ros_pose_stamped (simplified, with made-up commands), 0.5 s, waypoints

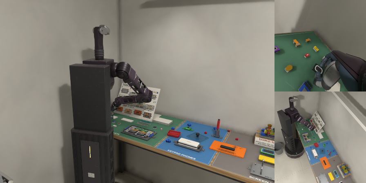R 313 45 15, 0 0 -100, 16 99 0, 8, tips 15 24 91, 15 52 92, 5 37 59, -8 34 53, -18 33 48. Base. Camera -1351 -612 754, 94 23 -27, 24 -97 1
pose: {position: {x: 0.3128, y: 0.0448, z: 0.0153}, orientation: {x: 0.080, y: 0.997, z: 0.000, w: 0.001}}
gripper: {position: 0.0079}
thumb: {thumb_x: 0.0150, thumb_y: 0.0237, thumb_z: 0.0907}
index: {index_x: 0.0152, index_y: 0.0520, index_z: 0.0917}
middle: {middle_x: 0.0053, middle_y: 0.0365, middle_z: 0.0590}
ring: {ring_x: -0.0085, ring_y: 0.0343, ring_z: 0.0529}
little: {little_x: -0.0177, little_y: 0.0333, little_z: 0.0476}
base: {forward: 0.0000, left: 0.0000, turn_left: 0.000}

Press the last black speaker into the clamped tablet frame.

pose: {position: {x: 0.2406, y: -0.0504, z: 0.0345}, orientation: {x: -0.070, y: 0.998, z: -0.001, w: -0.001}}
gripper: {position: 0.0000}
thumb: {thumb_x: 0.0150, thumb_y: 0.0307, thumb_z: 0.0877}
index: {index_x: 0.0162, index_y: 0.0450, index_z: 0.0887}
middle: {middle_x: 0.0053, middle_y: 0.0366, middle_z: 0.0543}
ring: {ring_x: -0.0084, ring_y: 0.0342, ring_z: 0.0495}
little: {little_x: -0.0179, little_y: 0.0344, little_z: 0.0444}
